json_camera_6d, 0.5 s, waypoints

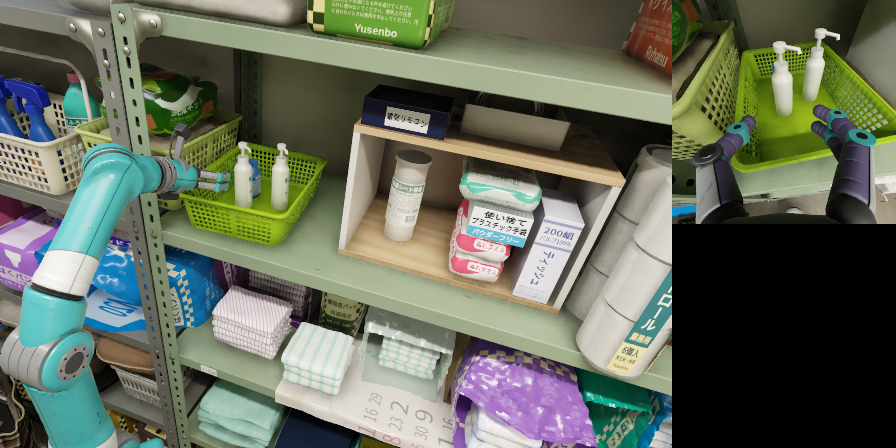R -248 -96 824, 33 -10 94, 91 30 -29, 57, tips 0 -36 122, 10 35 123, -10 35 123. Camera 1890, 10 -85 -52
{"arm": {"position": [-0.248, -0.096, 0.824], "rotation": [0.249, -0.949, -0.194, 0.909, 0.298, -0.291], "gripper": 0.057, "thumb": [0.000, -0.036, 0.122], "index": [0.010, 0.035, 0.123], "middle": [-0.010, 0.035, 0.123]}}

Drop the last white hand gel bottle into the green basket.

{"arm": {"position": [-0.286, -0.060, 0.734], "rotation": [0.214, -0.942, -0.257, 0.917, 0.285, -0.280], "gripper": 0.058, "thumb": [0.000, -0.037, 0.122], "index": [0.010, 0.036, 0.123], "middle": [-0.010, 0.035, 0.123]}}
